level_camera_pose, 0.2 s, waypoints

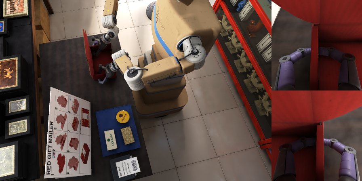R -252 1179 790, -64 75 -14, -18 3 98, 6, tips 0 -8 129, 0 14 130. L -197 1174 581, -68 71 -17, -23 2 97, 5, tips 0 10 129, 0 -12 130. Base. Camera 1191, 4 92 39, 100 -4 0
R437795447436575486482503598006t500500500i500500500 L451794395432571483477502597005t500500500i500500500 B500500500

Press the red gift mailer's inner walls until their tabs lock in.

R438796448431571487480499598000t500501500i500494498 L451795395430570483478502597000t500498499i500507497
